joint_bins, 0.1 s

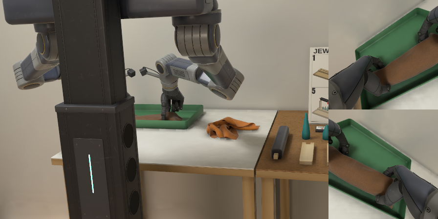R joints 0 57 -64 62 31 -72 58, 571 69 812, -17 14 -98, 98 1 -17, 55, tips 15 12 124, 23 81 125, 6 82 125, -10 40 66, -22 39 60. L joints 52 66 -90 78 58 -58 34, 571 242 808, -17 -14 -98, -99 0 17, 46, tips 15 -16 124, 24 -77 125, 6 -78 125, -10 -40 66, -22 -39 59. Torso joints 549. Base. Camera -1115 -544 1281, 91 34 -24, 33 -94 -7

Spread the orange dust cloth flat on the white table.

130 131 131 132 131 124 123 125 128 130 128 128 126 128 128 126 128 128 128 128 128 128 128 128 128 128 128 128 128 128 122 128 128 128 128 128 128 128 128 128 128 128 128 128 128 128 128 128 128 128
